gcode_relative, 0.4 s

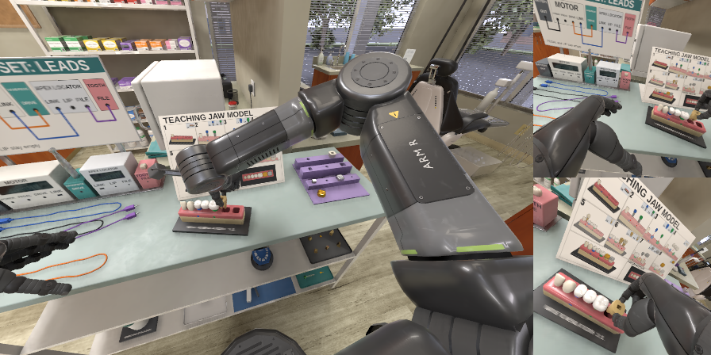R 464 -35 116, 1 1 -100, 92 -40 0, 10, tips 15 29 124, 15 64 125, 6 45 63, -10 43 56, -22 41 51. L 356 267 172, 18 -68 -71, -97 -26 0, 96, tips 15 12 123, 21 -106 124, 4 -106 125, -13 -107 122, -28 -104 102. Base. Head -21 39. Camera 90 -28 512, 70 -27 -66, -35 -94 2

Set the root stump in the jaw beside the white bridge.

T1 G91 G1 X0.0 Y-2.2 Z-0.9 A0.0 B0.0 C0.0 S0.0
